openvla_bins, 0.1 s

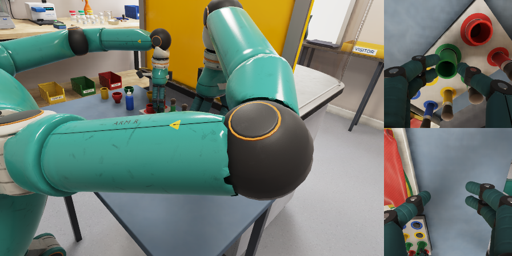R 40 4 555, -7 86 50, -70 31 -64, 49, tips 0 -34 145, 12 33 147, -12 33 147. L -119 -83 911, -6 88 47, 6 -47 88, 24, tips 0 20 145, 12 -19 146, -12 -21 146. Base. Camera 470, 7 -86 -50

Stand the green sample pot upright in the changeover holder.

128 128 128 128 128 128 101 128 128 128 128 128 128 128 128 128 128 129 129 128 128 128 18 128 128 128 128 128 128 128 128 128 128 128 128
